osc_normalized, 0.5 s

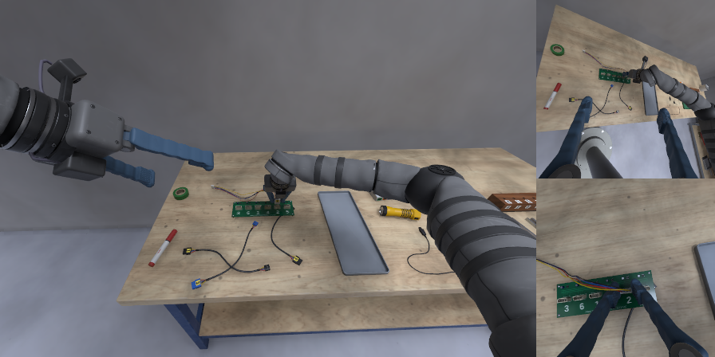R 667 -90 63, 43 -2 -90, -4 -100 0, 21. L 410 131 401, 51 -45 -73, -23 -89 39, 124. Camera 105 -7 618, 77 -6 -63, -8 -100 0

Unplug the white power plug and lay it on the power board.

[0.281, -0.033, -0.103, -0.008, 0.162, 0.226, 0.86, 0.000, 0.000, 0.000, 0.000, 0.000, 0.000, -1.00]
